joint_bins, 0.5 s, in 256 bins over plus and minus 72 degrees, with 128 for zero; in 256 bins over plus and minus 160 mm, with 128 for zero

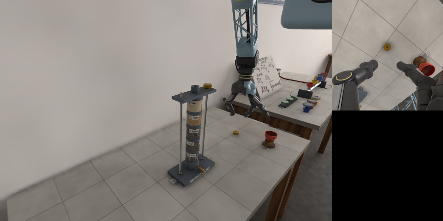R joints 17 83 -29 73 -129 -38 -110, 676 -431 141, -1 1 -100, -73 -69 0, 43, tips 0 -35 176, 30 124 157, 0 32 178, -30 124 157. Torso joints 889. Base. Camera 107 344 568, 79 -46 -42, -51 -86 -2

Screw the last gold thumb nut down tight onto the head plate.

130 139 128 115 127 127 127 73 128 128 128 128 128 128 128 128 128 128 128 128 128 128 128 128
